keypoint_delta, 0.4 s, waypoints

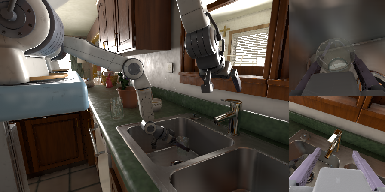R 280 92 550, 57 56 60, 72 0 -69, 80. L 205 452 786, 79 58 21, 26 0 -97, 66. Camera 503, 0 21 98, 100 2 0

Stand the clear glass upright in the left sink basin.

R500500500500500500500500500 L500503500498501510503501490
